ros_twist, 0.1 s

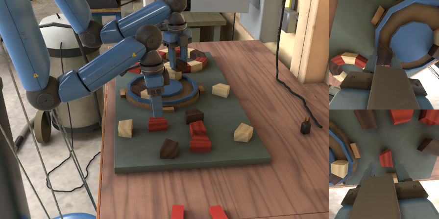R 439 -145 92, 8 2 -100, 5 -100 -2, 57. L 547 156 115, 5 0 -100, -89 -46 -4, 38. Base. Camera 358 -1186 657, 9 87 -48, 99 -10 -1

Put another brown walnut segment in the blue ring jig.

right_twist: {linear: {x: 0.000, y: -0.022, z: -0.010}, angular: {x: 0.00, y: 0.00, z: 0.00}}
right_gripper: {position: 0.057}
left_twist: {linear: {x: 0.046, y: -0.063, z: -0.004}, angular: {x: 0.02, y: 0.14, z: 0.07}}
left_gripper: {position: 0.001}
cmd_vel: {linear: {x: 0.000, y: 0.000}, angular: {z: 0.00}}
